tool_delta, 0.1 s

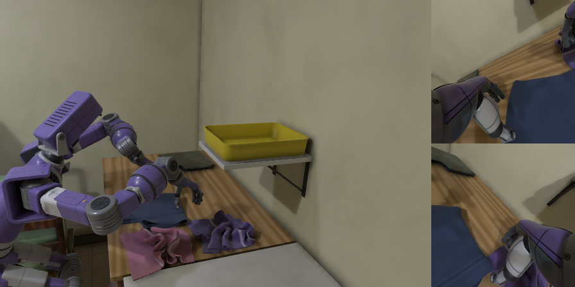R -93 632 1169, 1 100 0, 76 -1 65, 67, tips 14 6 124, 21 88 125, 4 88 125, -13 89 122. L -270 628 1337, 0 100 0, -76 0 -66, 67, tips 14 -6 124, 21 -88 125, 4 -88 125, -13 -88 122. Base. Camera 731, 1 30 95, 100 -4 0

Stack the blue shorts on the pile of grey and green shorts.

R500499500500500500501t500500500i500500500m500500500r500500500 L500500500500500500501t500500500i500500500m500500500r500501500 B497489518
